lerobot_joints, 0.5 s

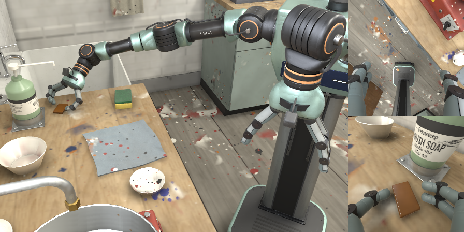R joints -2 74 29 142 -53 -4, 416 -844 18, 82 -7 -57, 2 -99 16, 54, tips 0 -36 133, 12 35 134, -12 35 134. L joints 103 -23 13 6 -115 115, 624 -14 294, -1 0 -100, 0 -100 0, 126, tips 0 75 145, 12 -74 147, -12 -74 147. Torso joints 677. Camera 1158 24 716, -73 -37 -57, -46 89 0
{"right_j1.pos": -2.2, "right_j2.pos": 74.2, "right_j3.pos": 29.3, "right_j4.pos": 141.8, "right_j5.pos": -53.0, "right_j6.pos": -3.7, "right_grip.pos": 42, "right_thumb_x.pos": 0.0, "right_thumb_y.pos": -35.9, "right_thumb_z.pos": 133.2, "right_index_x.pos": 11.5, "right_index_y.pos": 34.7, "right_index_z.pos": 133.9, "right_middle_x.pos": -11.5, "right_middle_y.pos": 34.7, "right_middle_z.pos": 133.9, "left_j1.pos": 103.2, "left_j2.pos": -23.1, "left_j3.pos": 13.0, "left_j4.pos": 5.7, "left_j5.pos": -115.3, "left_j6.pos": 114.9, "left_grip.pos": 100, "left_thumb_x.pos": 0.0, "left_thumb_y.pos": 75.2, "left_thumb_z.pos": 145.4, "left_index_x.pos": 11.5, "left_index_y.pos": -74.1, "left_index_z.pos": 146.5, "left_middle_x.pos": -11.5, "left_middle_y.pos": -74.1, "left_middle_z.pos": 146.5, "t1.pos": 677.3}

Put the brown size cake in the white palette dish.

{"right_j1.pos": 2.1, "right_j2.pos": 72.4, "right_j3.pos": 26.8, "right_j4.pos": 137.7, "right_j5.pos": -54.2, "right_j6.pos": -4.3, "right_grip.pos": 43, "right_thumb_x.pos": 0.0, "right_thumb_y.pos": -36.0, "right_thumb_z.pos": 133.7, "right_index_x.pos": 11.5, "right_index_y.pos": 34.8, "right_index_z.pos": 133.8, "right_middle_x.pos": -11.5, "right_middle_y.pos": 34.8, "right_middle_z.pos": 133.8, "left_j1.pos": 103.8, "left_j2.pos": -23.1, "left_j3.pos": 11.9, "left_j4.pos": 5.9, "left_j5.pos": -114.7, "left_j6.pos": 114.9, "left_grip.pos": 100, "left_thumb_x.pos": 0.0, "left_thumb_y.pos": 75.2, "left_thumb_z.pos": 145.4, "left_index_x.pos": 11.5, "left_index_y.pos": -74.1, "left_index_z.pos": 146.5, "left_middle_x.pos": -11.5, "left_middle_y.pos": -74.1, "left_middle_z.pos": 146.5, "t1.pos": 677.3}
